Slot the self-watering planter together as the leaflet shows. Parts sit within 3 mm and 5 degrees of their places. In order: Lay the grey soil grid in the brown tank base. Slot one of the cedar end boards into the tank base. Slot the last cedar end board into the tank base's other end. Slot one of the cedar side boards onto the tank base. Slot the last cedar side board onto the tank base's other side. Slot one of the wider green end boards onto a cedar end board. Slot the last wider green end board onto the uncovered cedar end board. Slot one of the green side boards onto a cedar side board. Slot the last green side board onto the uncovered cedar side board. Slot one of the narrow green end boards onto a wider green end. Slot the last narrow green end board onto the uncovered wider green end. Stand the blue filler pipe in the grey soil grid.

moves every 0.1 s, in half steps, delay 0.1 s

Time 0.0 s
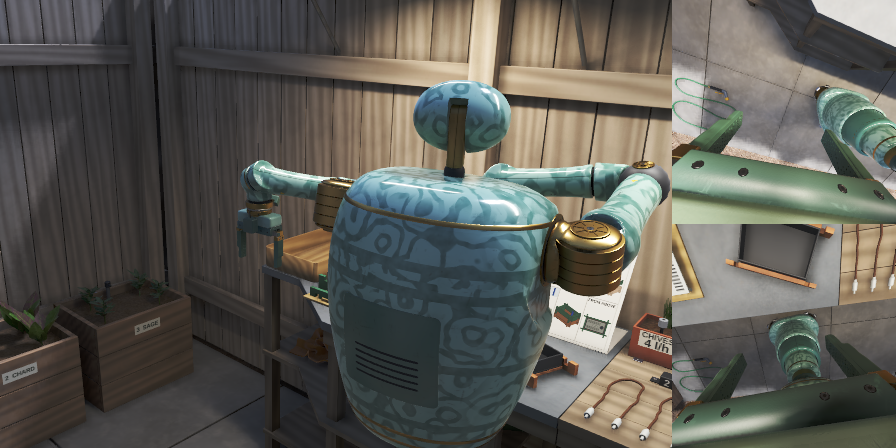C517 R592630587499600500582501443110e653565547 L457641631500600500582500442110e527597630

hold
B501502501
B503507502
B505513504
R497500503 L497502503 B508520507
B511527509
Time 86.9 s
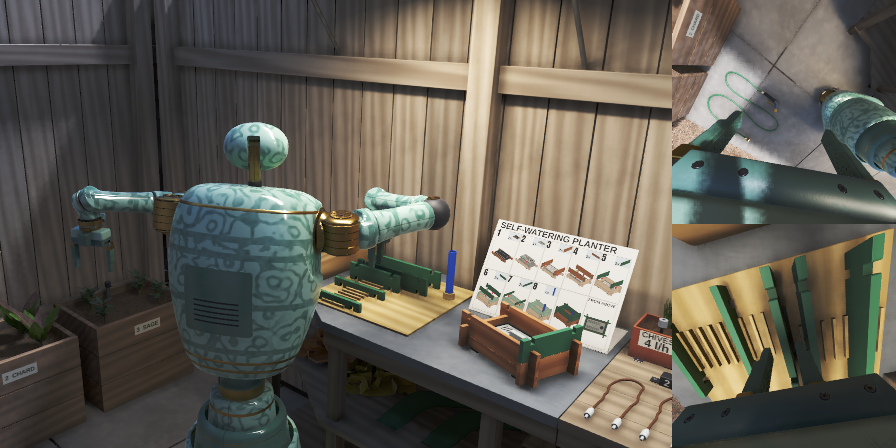C517 R538682738500600500564500577032e573618675 L317680708500600500596500472110e380635742

hold
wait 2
R500512500
R499524501
R499532501
R500528500
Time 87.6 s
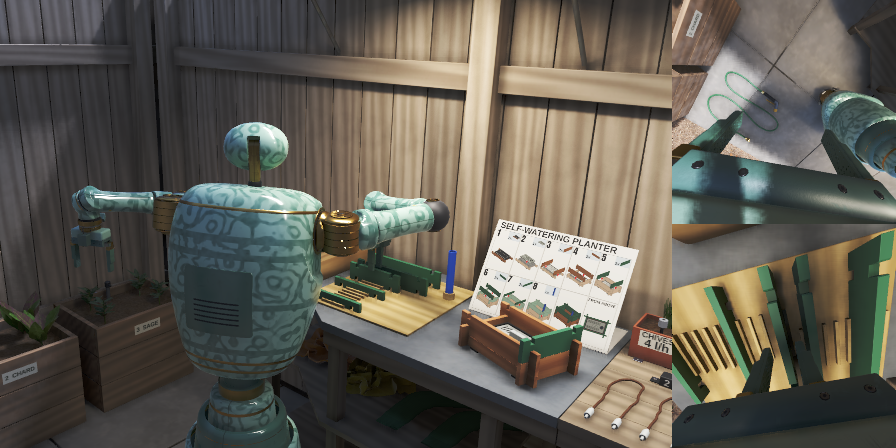C517 R538686738500600500564500577032e573620675 L317680708500600500596500472110e380635742

R501524499
R501516499
R499508499
R500502500
hold
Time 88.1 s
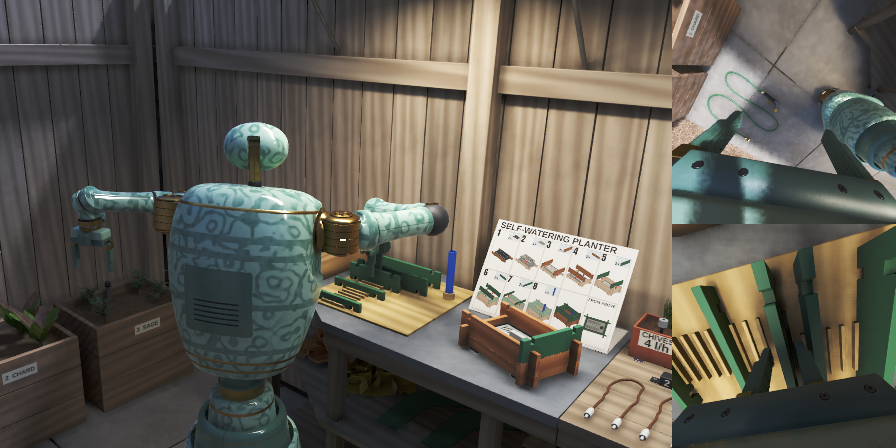C517 R538690738500600500564500577032e573622676 L317680708500600500596500472110e380635742

R500500500500500500468
hold
hold
hold
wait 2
R500484497
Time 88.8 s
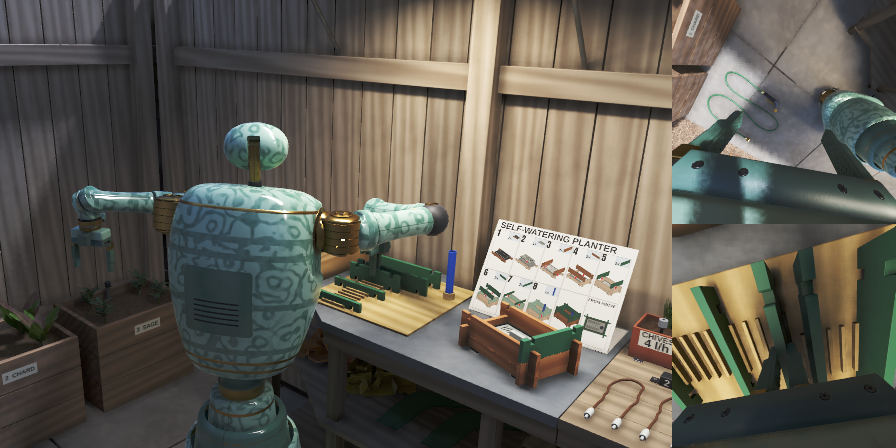C517 R538690738500600500564500577011e573622676 L317680708500600500596500472110e380635742

R500468497
R504448493500498500500
R512438483500494500500
R532448462500486500500
R550466439499478501500
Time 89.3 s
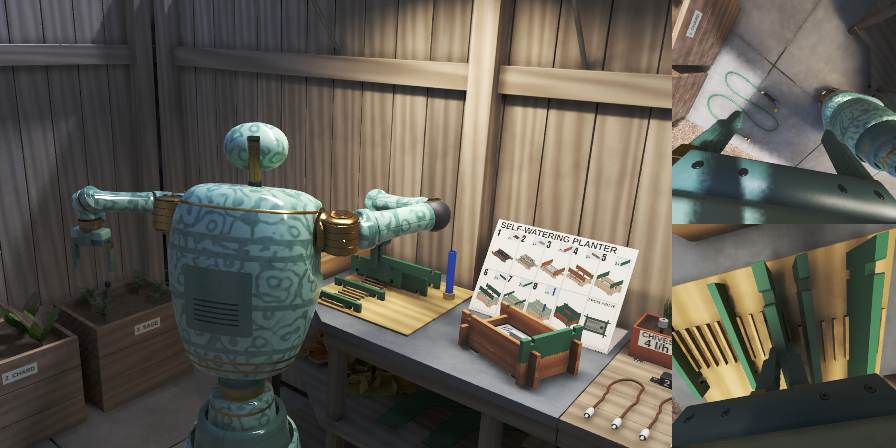C517 R540679736500600501561499579011e576617670 L317680708500600500596500472110e380635742

R563476424499472501500
R568480417497470500500
R569482416499468499500
R571482415499468499500
R569482416499470501500
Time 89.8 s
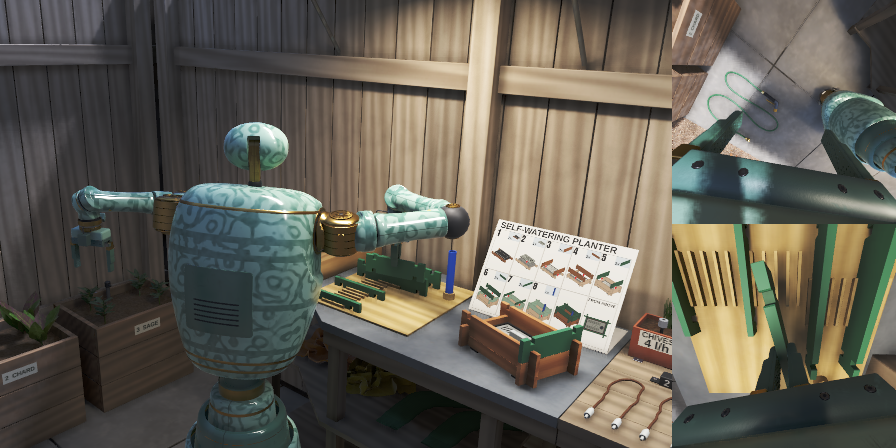C517 R556673716500600501539499592011e585618646 L317680708500600500596500472110e380635742

R569482416499470501500
R571482415497468500500
R569482416499468499500
R568484417499468499500
R569482416500470500500
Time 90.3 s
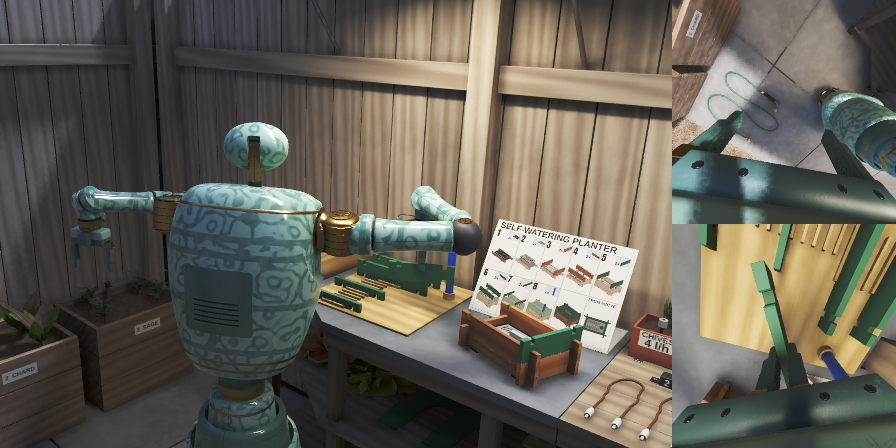C517 R574669694500600501512499599011e585620620 L317680708500600500596500472110e380635742

R569482416499470501500
R569482416497468500500e480518426
R568482417497468500500e478522436 Le500502503
R571482418500470500500e477522440
R572482416500470500500e476518445
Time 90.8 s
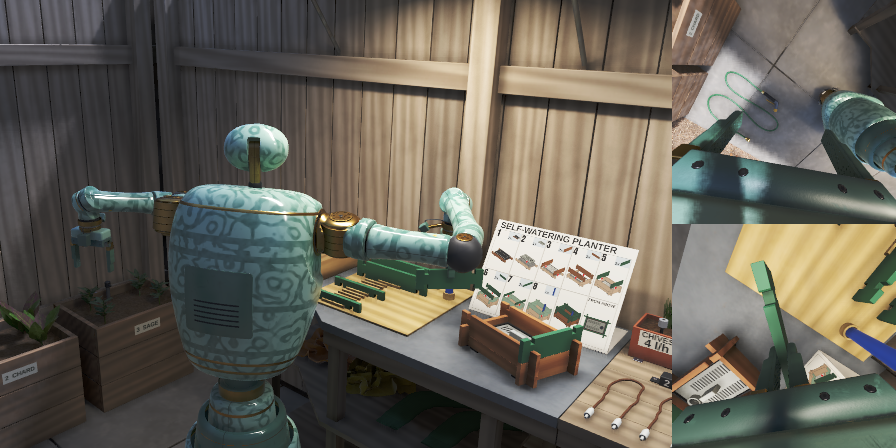C517 R592664673500600500484500599011e579624601 L317679709500600500596500472110e379635742

R571486415499470499500e477516455
R565488420499470499500e480516464
R562492426499472499500e484518471
R549502441500478500500
R535512459500484500500
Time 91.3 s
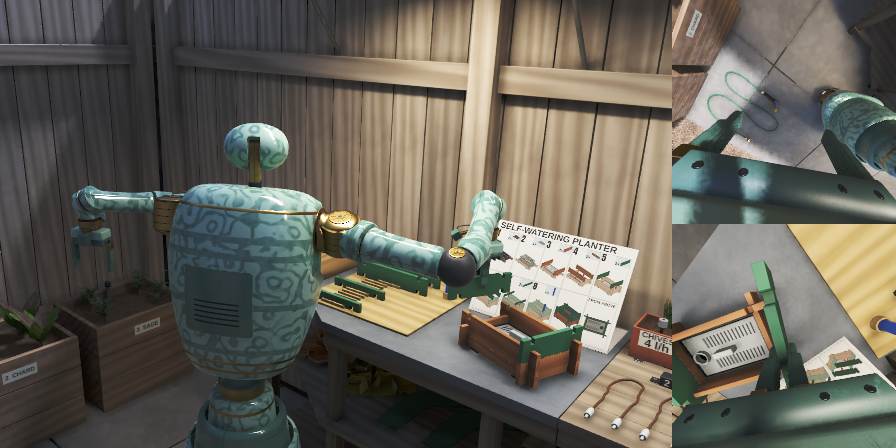C517 R609661652500600501459499591011e574629592 L317679708500600500596500472110e380635742

R521514478499492499500
R510512488499496499500
hold
R501502499
R500500500
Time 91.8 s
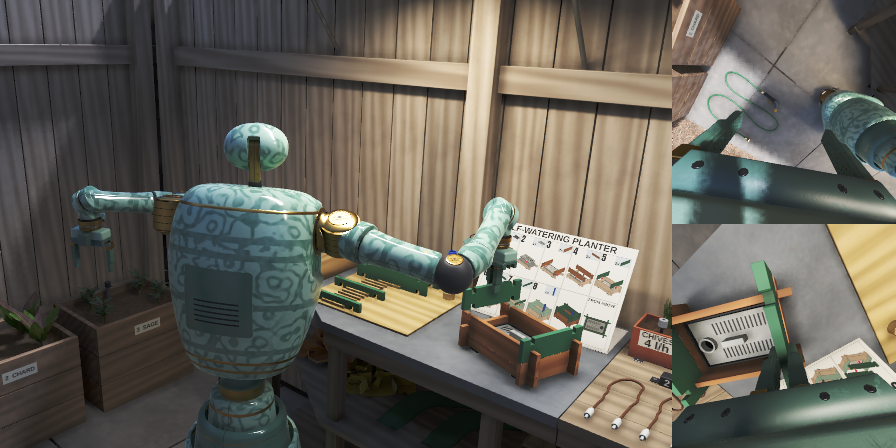C517 R613664648500600500453500588011e573631591 L317679708500600500596500472110e380635742

hold
hold
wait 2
R500510497
R502522496501500499500
R502528496
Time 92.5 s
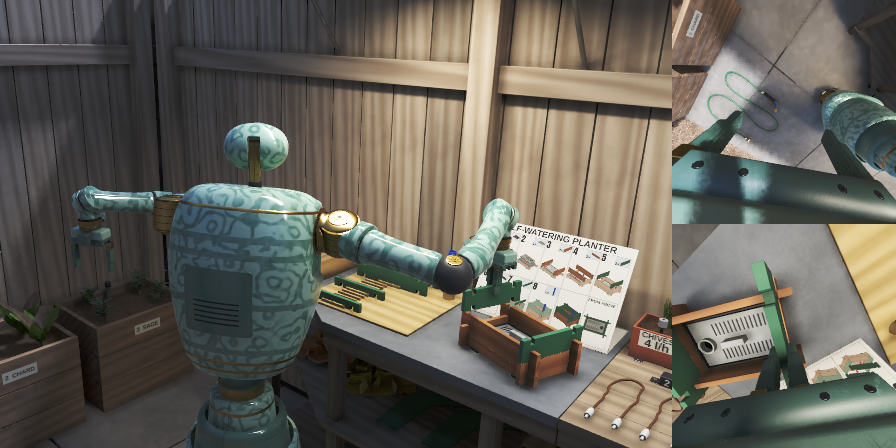C517 R613667648501600500453500588011e573632590 L317680708500600500596500472110e380635742

R499526499503500500500
R497522500
R500520500
R501518499e496514498
R499518499e496514498
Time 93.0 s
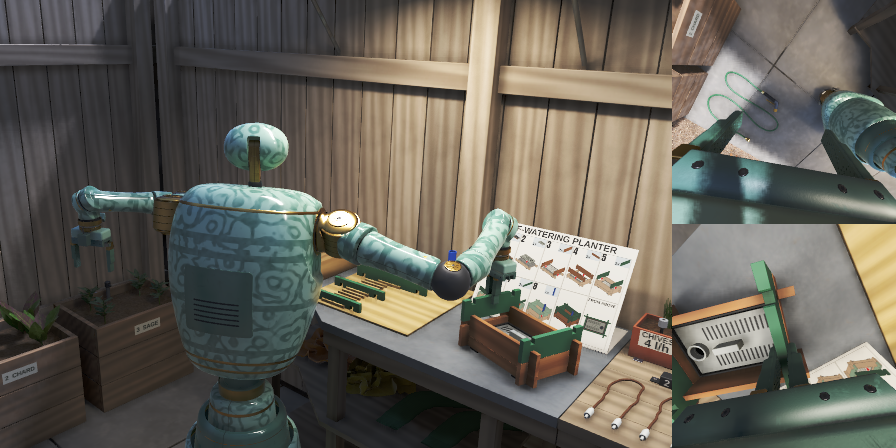C517 R613673647501600502453499588011e571635589 L317679708500600500596500472110e380635742

R499518499e496514498
R499518499
R500510500
hold
R500506500500500500500
hold
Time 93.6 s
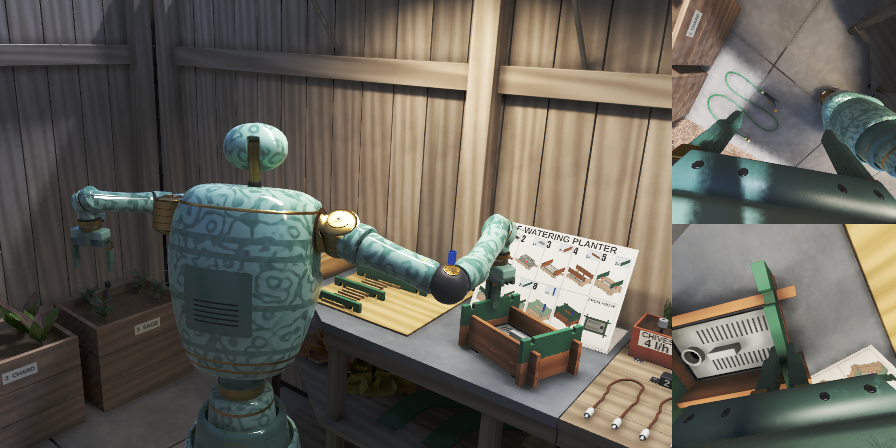C517 R613675647501600501453499588011e571637589 L317680708500600500596500472110e380635742

hold
R501504499500500500511
R501498499
R500480500
R497458503
R493444507500504500500
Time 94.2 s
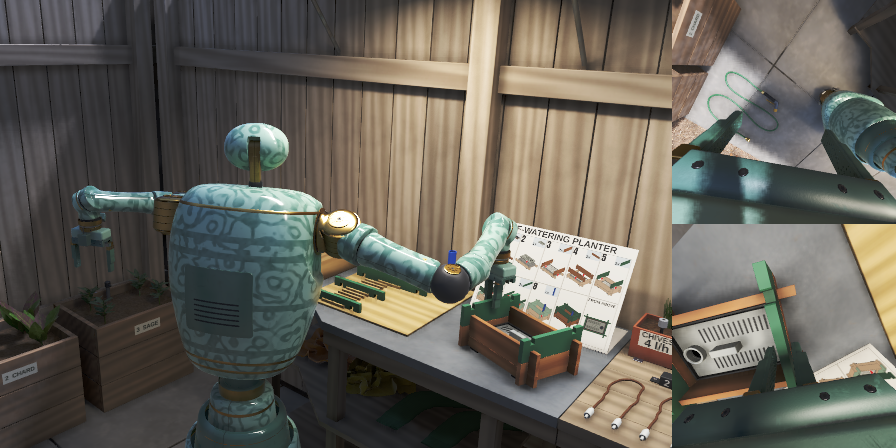C517 R613672647501600501453499588022e572635589 L317679708500600500596500472110e380635742

R487442518500508500510
R472462543500516500500e518474522
R457486568499524501500e522480532
R445504584499530501500
R439512590500534500500
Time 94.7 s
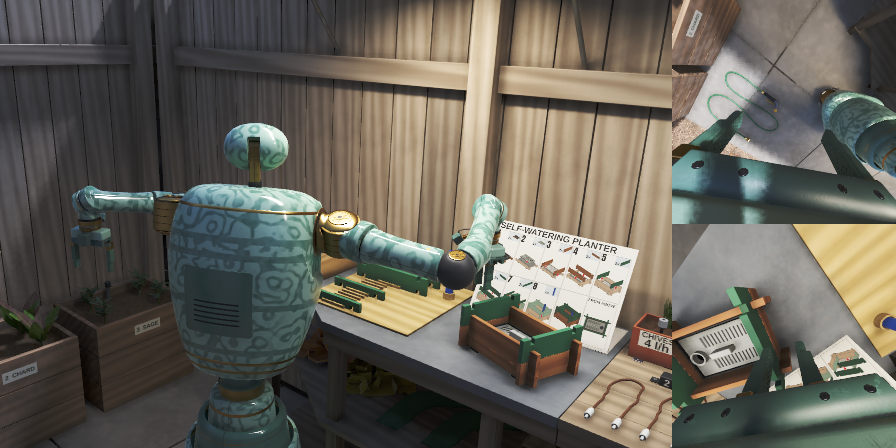C517 R605664660501600501469500595032e576628596 L317679708500600500596500472110e380635742

R436514593500534500500
R437514594500534500500
R437516594500534500500
R437516594503536500500
R437516594503536500500
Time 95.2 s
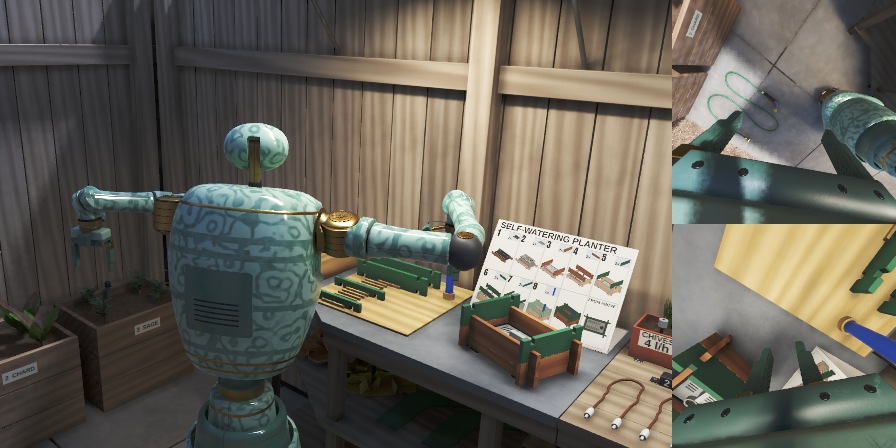C517 R588669685501600500500500600032e583622613 L317679708500600500596500472110e380635742

R439516593500534500500
R437516594500534500500
R439516593503534500500e504482598
R437514594503534500500e497478599
R437512594503534500500
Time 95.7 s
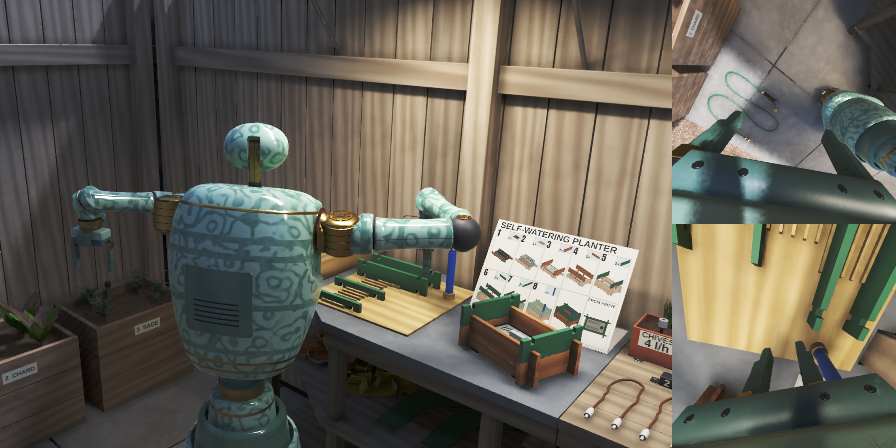C517 R572673709500600500530500595032e586617638 L317679708500600500596500472110e380635742

R439514593501534499500
R439516593501534499500
R440516591503534500500
R446516583501532501500
R458516564501524501500
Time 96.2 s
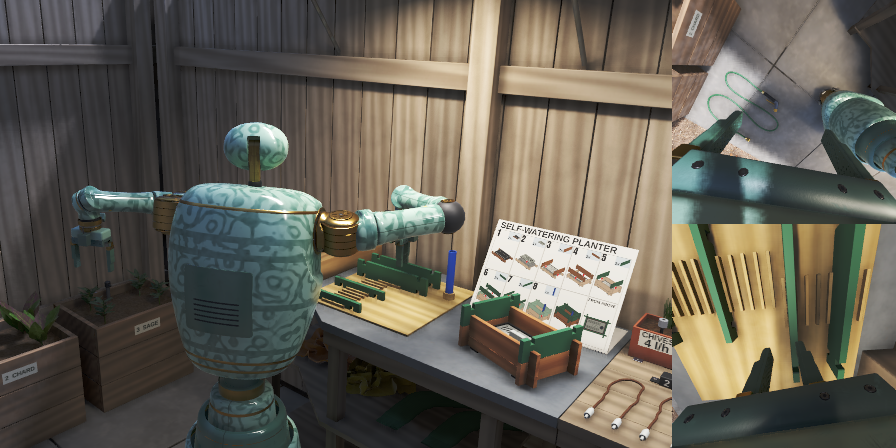C517 R556677733500600499557501582032e579615664 L317680708500600500596500472110e380635742

R472520543501516499500
R486516524501510499500
R492512512
R497506506
hold
